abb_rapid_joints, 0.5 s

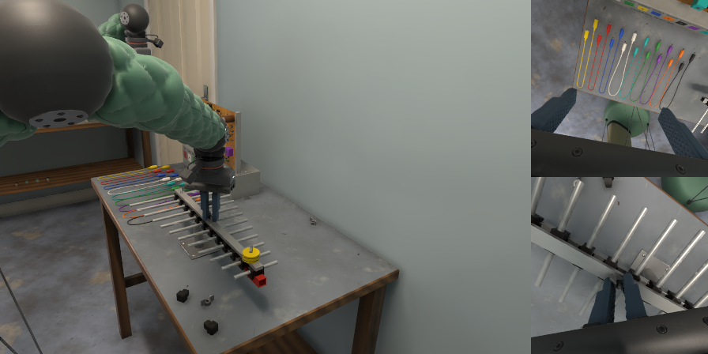R joints 117 24 -120 109 -71 67 6, 698 2 136, 0 0 -100, -93 38 0, 13. L joints 129 88 -97 123 109 -116 67, 491 535 368, 0 0 -100, 47 -88 0, 110. Torso joints 550. Camera 674 -834 577, 17 91 -38, 98 -17 3
T_ROB_R: MoveAbsJ [117.4,24.4,-119.8,108.8,-70.5,66.5,6.0], vmax, fine, tool0;
T_ROB_R: g_MoveTo 13.3;
T_ROB_L: MoveAbsJ [129.4,88.1,-97.2,122.6,109.3,-115.9,66.6], vmax, fine, tool0;
T_ROB_L: g_MoveTo 110.0;
Set_torso [550.5];

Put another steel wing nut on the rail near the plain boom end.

T_ROB_R: MoveAbsJ [117.6,24.5,-119.7,108.9,-70.3,66.7,6.4], vmax, fine, tool0;
T_ROB_R: g_MoveTo 30.3;
T_ROB_L: MoveAbsJ [129.5,88.1,-97.2,122.6,109.3,-116.0,66.6], vmax, fine, tool0;
